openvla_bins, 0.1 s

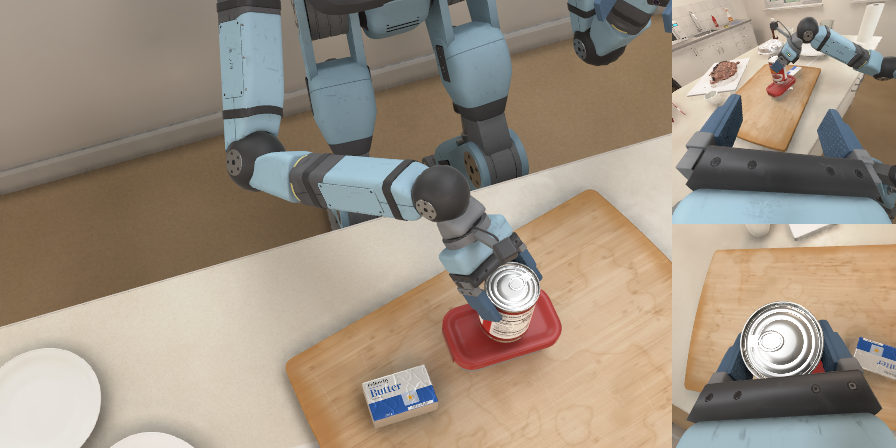R 239 95 1179, 57 78 25, -72 62 -30, 74. L 436 -309 1241, -54 80 -26, -73 -30 61, 94. Camera 2192, -7 -50 -86

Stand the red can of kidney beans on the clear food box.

128 128 128 128 128 128 173 128 128 128 128 128 128 255
